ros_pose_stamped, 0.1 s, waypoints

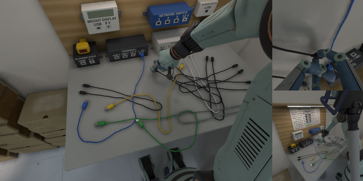R 470 -18 886, 35 33 -88, 66 58 48, 18, tips 0 28 101, 11 1 144, -12 1 144. Base. Head -15 56. Camera 55 191 1371, 54 -14 -83, -26 -97 0
pose: {position: {x: 0.4697, y: -0.0180, z: 0.8864}, orientation: {x: 0.398, y: 0.883, z: 0.227, w: 0.096}}
gripper: {position: 0.0182}
thumb: {thumb_x: 0.0000, thumb_y: 0.0283, thumb_z: 0.1015}
index: {index_x: 0.0112, index_y: 0.0006, index_z: 0.1440}
middle: {middle_x: -0.0119, middle_y: 0.0008, middle_z: 0.1443}
base: {forward: 0.0000, left: 0.0000, turn_left: 0.000}
head: {pan: -0.259, tilt: 0.976}

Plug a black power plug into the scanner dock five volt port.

pose: {position: {x: 0.4700, y: 0.0350, z: 0.9019}, orientation: {x: 0.327, y: 0.912, z: 0.236, w: 0.072}}
gripper: {position: 0.0143}
thumb: {thumb_x: 0.0000, thumb_y: 0.0282, thumb_z: 0.1019}
index: {index_x: -0.0088, index_y: -0.0020, index_z: 0.1324}
middle: {middle_x: 0.0082, middle_y: -0.0022, middle_z: 0.1335}
base: {forward: -0.0006, left: 0.0002, turn_left: 0.000}
head: {pan: -0.256, tilt: 0.974}
